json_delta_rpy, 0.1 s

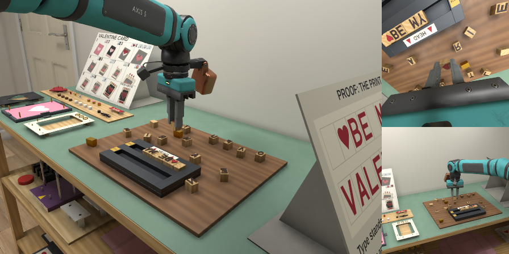R 829 -53 90, 1 0 -100, 52 86 0, 23. Camera 192 -351 351, 86 34 -37, 38 -92 3

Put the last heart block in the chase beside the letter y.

{"arm": {"position": {"x": -12.3, "y": 6.6, "z": -0.3}, "rotation": {"roll": 0.0, "pitch": -0.1, "yaw": -10.3}, "grip": 0.00}}
